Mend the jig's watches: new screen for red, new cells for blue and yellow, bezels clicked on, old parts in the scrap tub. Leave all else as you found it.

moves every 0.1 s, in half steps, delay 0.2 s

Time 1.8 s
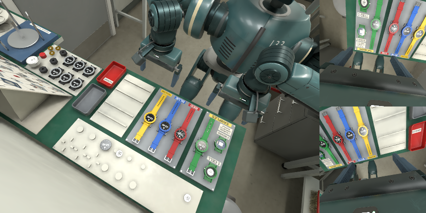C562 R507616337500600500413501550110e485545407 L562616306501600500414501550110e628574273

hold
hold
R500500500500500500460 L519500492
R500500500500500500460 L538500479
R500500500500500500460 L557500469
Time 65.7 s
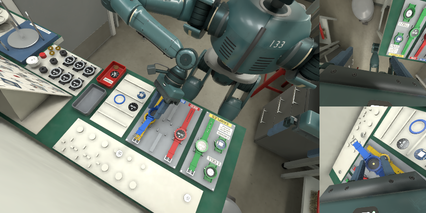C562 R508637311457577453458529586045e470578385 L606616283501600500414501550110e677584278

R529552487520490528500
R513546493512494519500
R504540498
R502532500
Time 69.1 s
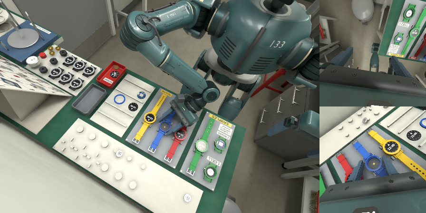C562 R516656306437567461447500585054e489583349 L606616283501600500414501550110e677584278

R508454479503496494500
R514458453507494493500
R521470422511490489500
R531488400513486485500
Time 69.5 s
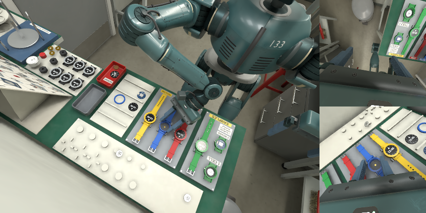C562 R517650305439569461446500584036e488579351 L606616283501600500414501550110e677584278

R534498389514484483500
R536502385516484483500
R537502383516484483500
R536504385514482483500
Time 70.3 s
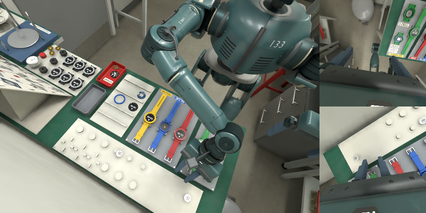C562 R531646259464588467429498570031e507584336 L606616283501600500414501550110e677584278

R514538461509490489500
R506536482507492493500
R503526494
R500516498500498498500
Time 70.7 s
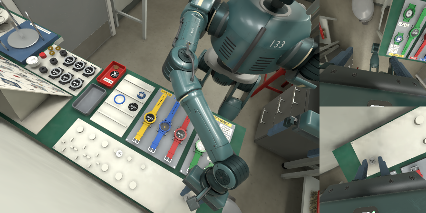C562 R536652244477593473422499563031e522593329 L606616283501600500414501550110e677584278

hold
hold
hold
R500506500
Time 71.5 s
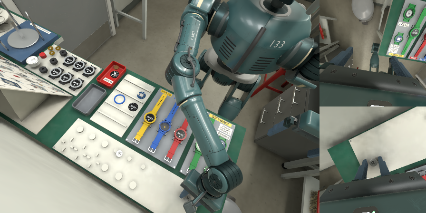C562 R536657243479594473421500561031e523596329 L606616283501600500414501550110e677584278

R500502500500500500490
hold
hold
R500500502500500500496
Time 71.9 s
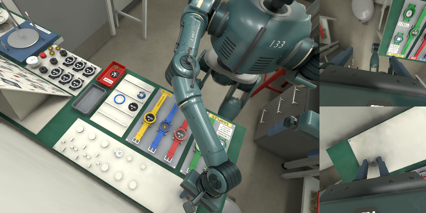C562 R536658243479594473421500561024e523597329 L606616283501600500414501550110e677584278

R500498500
R500480500
R500462504
R494452520
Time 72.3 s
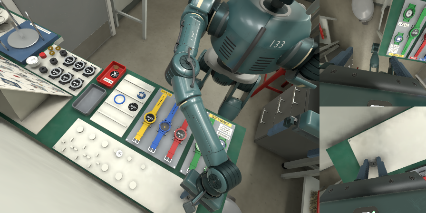C562 R536658244479594473421500561023e523597329 L606616283501600500414501550110e677585278

R486452539
R476464566
R472482590500500500500
R467494603
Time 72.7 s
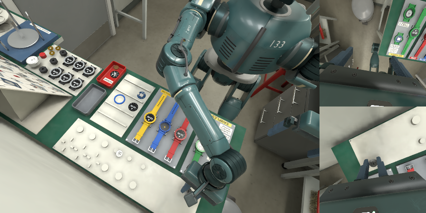C562 R534647250479594473421500561023e516590331 L606616283501600500414501550110e677585278

R464500611
R464502613
R466502611
R466502607502502502500
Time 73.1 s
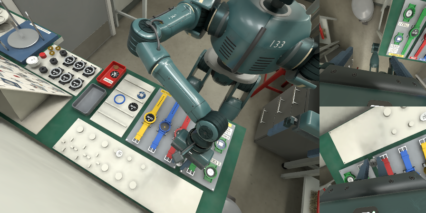C562 R527646274480594472421501561023e494584345 L606616283501600500414501550110e677585278

R467504603
R472508588
R478516570
R484522545
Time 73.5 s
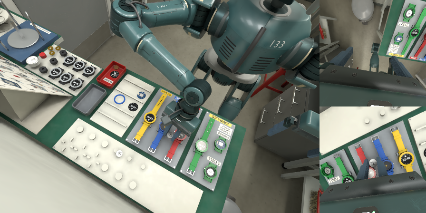C562 R520646297479594472421500561023e480582361 L606616283501600500414501550110e677585278

R490524525
R497520512
R500514504
hold
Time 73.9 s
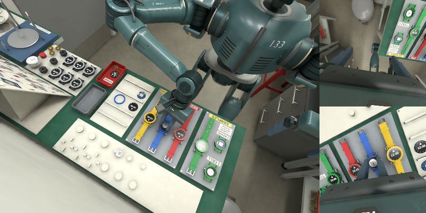C562 R517651306479594473421500562023e474584370 L606616283501600500414501550110e677585278

hold
hold
R500504500
R498508498
R498510498
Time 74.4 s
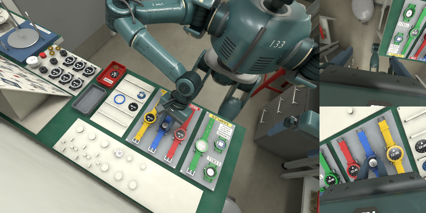C562 R517652306479594473421500562023e474585370 L606616283501600500414501550110e677585278

R500508500
hold
R500502500
hold
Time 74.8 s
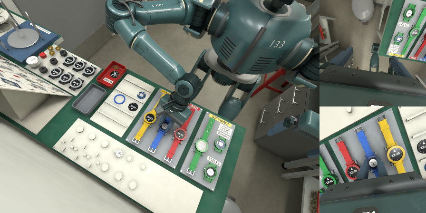C562 R517654306479594473421500562023e474586369 L606616283501600500414501550110e677584278

R500500500500500500511
hold
hold
hold
hold
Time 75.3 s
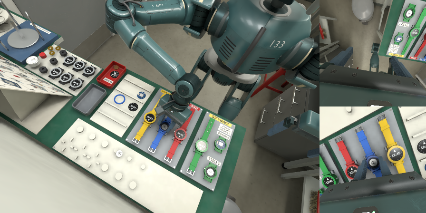C562 R517654306479594473421500562034e474586369 L606616283501600500414501550110e677585278

hold
R501504506530500477500
R507504511556500457466
R508500505541500466500
hold
R502498502
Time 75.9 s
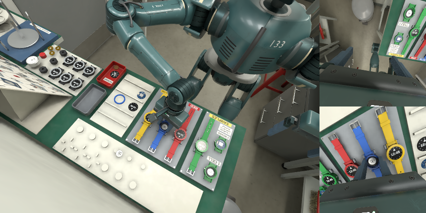C562 R517654307494600494421499562034e474587368 L606616283501600500414501550110e677584278

hold
hold
hold
R500504500
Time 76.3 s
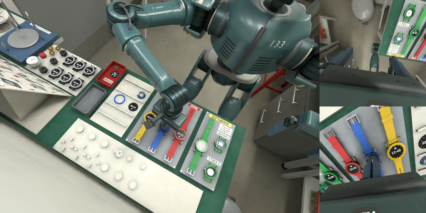C562 R518654307500600500421500562000e475588367 L606616283501600500414501550110e677584278

R500508500
R500508500
R500506498
R500504500
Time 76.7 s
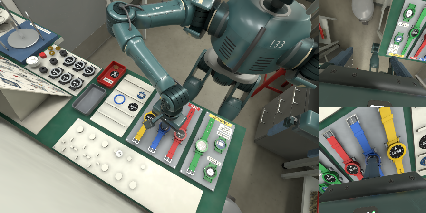C562 R518655307500600500421500562000e475588367 L606616283501600500414501550110e677585278

R500504502e502494498
hold
R502504502
hold
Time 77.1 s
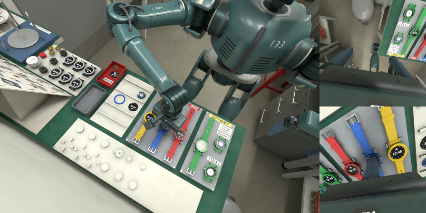C562 R518656307500600500421500562000e475588367 L606616283501600500414501550110e677585278

R500506502
hold
hold
hold
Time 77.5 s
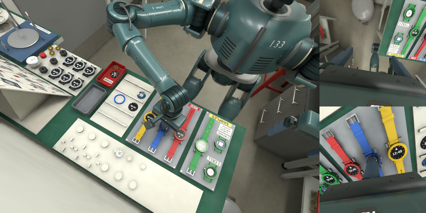C562 R518656307500600499421500562000e475588367 L606616283501600500414501550110e677585278

R502504502
hold
R502504504
hold
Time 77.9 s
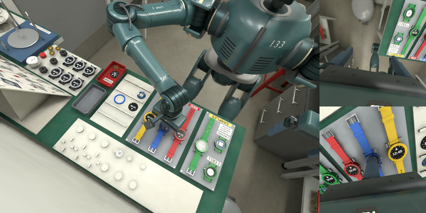C562 R518656307500600499421500562000e475588367 L606616283501600500414501550110e677585278

hold
R500502502
hold
R500502500
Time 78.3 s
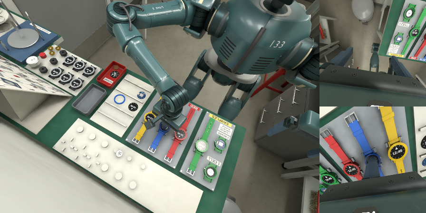C562 R518656307500600500421500562000e475588367 L606616283501600500414501550110e677585278

hold
hold
hold
R500482500
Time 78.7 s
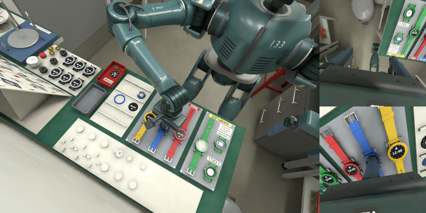C562 R518656308500600500421500562000e475588367 L606616283501600500414501550110e677585278

R498464502500500498523
R493460509500510496500
R488468521501524494500
R477476536503538490500
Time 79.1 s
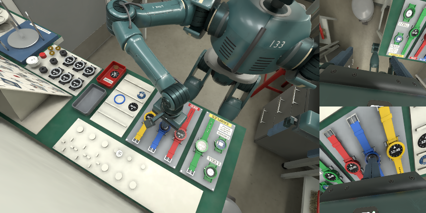C562 R518652308500600500421500562004e475586368 L606616283501600500414501550110e677585278

R468486549503546488500
R465492555503550486500
R463496557503554486500
R461498557503554486500
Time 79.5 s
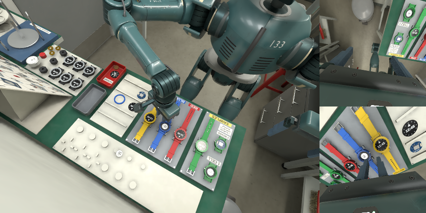C562 R513647315507600500440504580023e470586379 L606616283501600500414501550110e677585278

R463500557503552486500e488506587
R461502557503554486500
R461504557503554486500
R463510553503554486500
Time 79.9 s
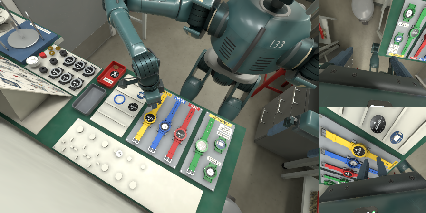C562 R505646328518598497478507597023e466588398 L606616283501600500414501550110e677585278

R468518547503552486500
R475526536503548486500
R482530524503544488500
R491526511503534492500
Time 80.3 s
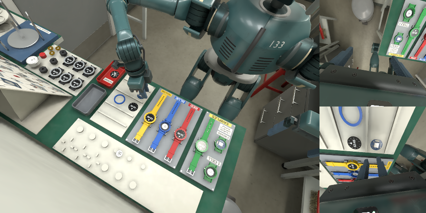C562 R497648339526596490520505598023e467593418 L606616283501600500414501550110e677585278

R496522502503522494500
R498516500500512496500
R498510500
R500506500
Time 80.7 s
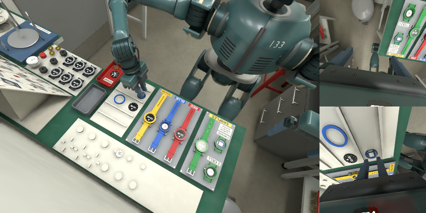C562 R494654342530594485545500589023e468595425 L606616283501600500414501550110e677585278

hold
hold
hold
R500506500500500500497
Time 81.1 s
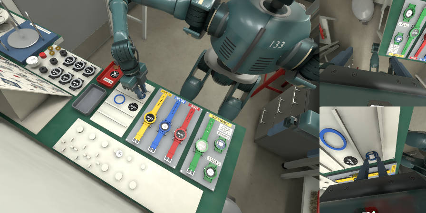C562 R494656342530594484547500588023e468596425 L606616283501600500414501550110e677585278

R502512500
R502514500
R500510500
hold
hold
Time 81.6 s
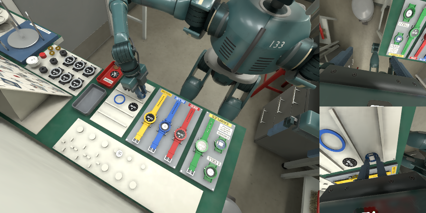C562 R494658342531594484547500588020e468596425 L606616283501600500414501550110e677585278

R498504500502500502491
hold
R500504500500500500500
hold
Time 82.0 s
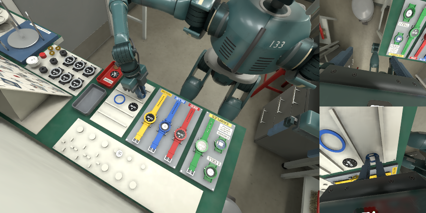C562 R494658342530594484547500588014e468596425 L606616283501600500414501550110e677585278

R500500500
R500484500500500500497
R502464498
R509452489
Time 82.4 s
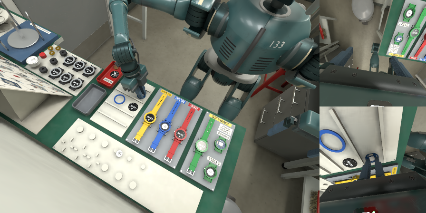C562 R494657342530594484547500588013e468596425 L606616283501600500414501550110e677585278

R521452472e493482467
R535466449e489472439
R548480430e487476417
R555490419e491484403
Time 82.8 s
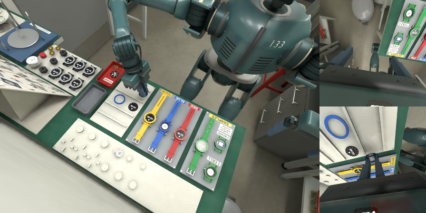C562 R498648338530594484547501588013e467594422 L606616283501600500414501550110e677584278

R558498417e497486399
R557502419e505488402
R553504424e512488407
R544510438
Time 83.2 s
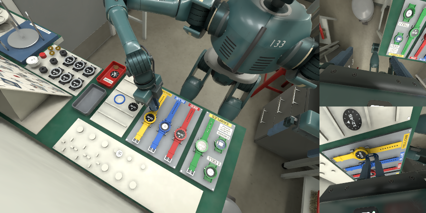C562 R510646320530594484547500588013e466589401 L606616283501600500414501550110e677584278

R532518453
R521524470
R511524485
R503516494
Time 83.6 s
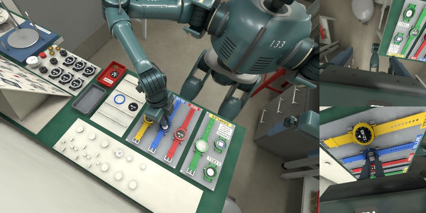C562 R519649308530594484547500588013e468588384 L606616283501600500414501550110e677584278

R500510498
R500506500
hold
hold
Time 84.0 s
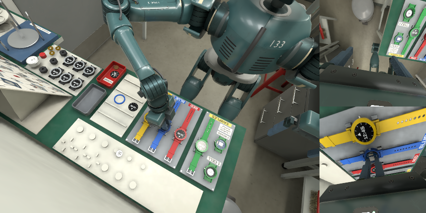C562 R519652306530594484547500588013e469590381 L606616283501600500414501550110e677584278

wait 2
R500506500
R502512500
R502512500
R500510500
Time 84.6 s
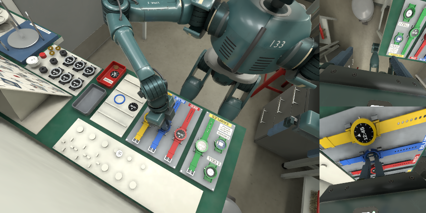C562 R519653306530594484547500588013e469590381 L606616283501600500414501550110e677584278

hold
R500504500
hold
hold
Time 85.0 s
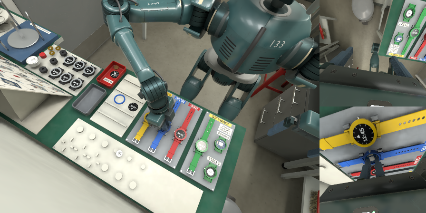C562 R520655306530594484547500588013e469591381 L606616283501600500414501550110e677584278

R500502500500500500504
hold
R500496500
R500482500
R493468505500494502533
R479466514501482506500
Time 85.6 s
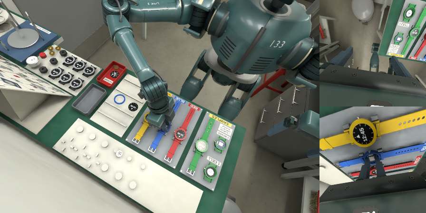C562 R520655306530594484547500588017e469591381 L606616283501600500414501550110e677584278

R460470525501468512500
R441480537501458516500
R428490546500452518500e492488539
R417498553500448518500
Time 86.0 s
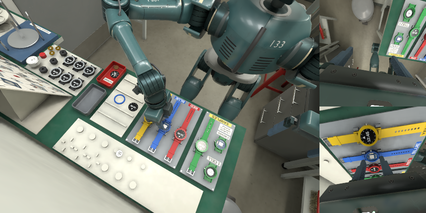C562 R515648309527596488534502594044e468588384 L606616283501600500414501550110e677584278

R415502555502448518500
R419508551502448520500
R432518544500448520500
R449530534500452518500
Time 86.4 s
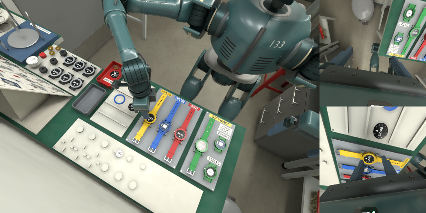C562 R497647320516599496496504600050e466587394 L606616283501600500414501550110e677585278

R468536521501462514500
R483534511501472512500
R494524503501482508500
R500516500
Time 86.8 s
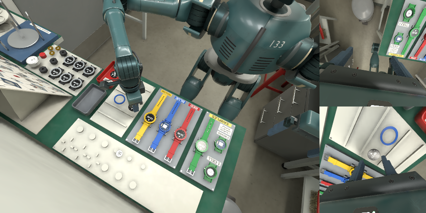C562 R486653328504600500461502592050e466590400 L606616283501600500414501550110e677585278

R500508498
hold
R500500500
hold
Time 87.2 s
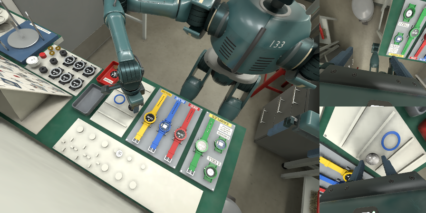C562 R485657328500600500454500589050e466591400 L606616283501600500414501550110e677585278

hold
R500504500
R500510500
R500512500
R500508500
R500504500
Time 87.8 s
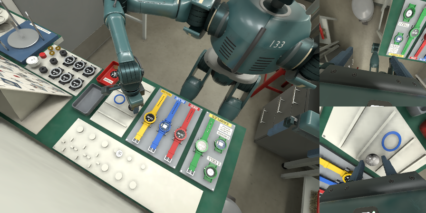C562 R485658328500600500454500589050e466591400 L606616283501600500414501550110e677585278

R500502500500500500487
hold
hold
hold
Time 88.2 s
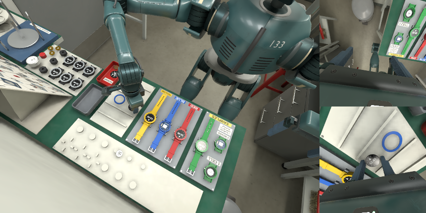C562 R485659328500600500454500589040e466592400 L606616283501600500414501550110e677585278

R500498500
R500480500500500500497e502484500
R504462498e502478500
R519450488
R536452477
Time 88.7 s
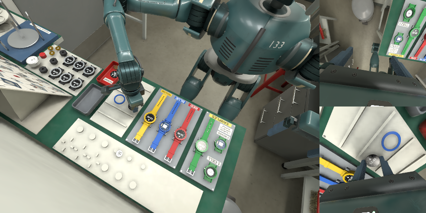C562 R485656328500600500454500589040e466590400 L606616283501600500414501550110e677585278

R562466459
R585480443
R592494440
R587502444498500500500
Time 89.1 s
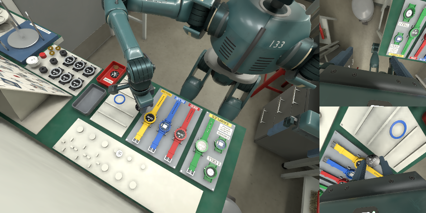C562 R496647321500600500454500589039e467586393 L606616283501600500414501550110e677585278

R577510451e529492424
R562516461
R538522475
R519526486
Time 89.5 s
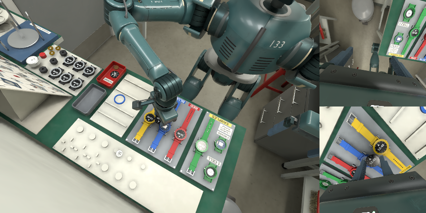C562 R514648310500600500454500589039e472584374 L606616283501600500414501550110e677585278

R508520495
R502512498
hold
hold
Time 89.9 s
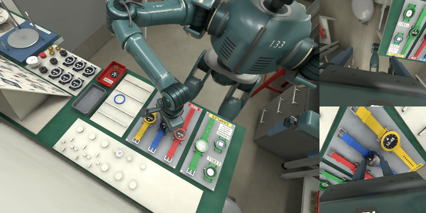C562 R518653307500600500454500589039e475586368 L606616283501600500414501550110e677585278

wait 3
R500504500
R500506502
R500508502
R498508500
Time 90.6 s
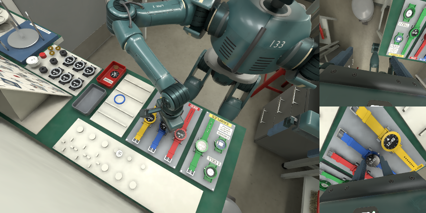C562 R518653307500600500454500589039e475586368 L606616283501600500414501550110e677585278

R500506500
hold
hold
R500500500500500500506
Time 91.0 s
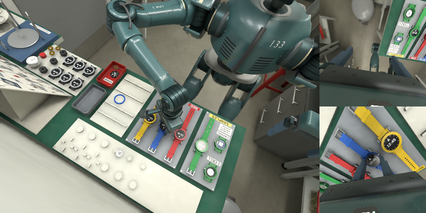C562 R518655307500600500454500589039e475587368 L606616283501600500414501550110e677585278

hold
hold
hold
R500498500
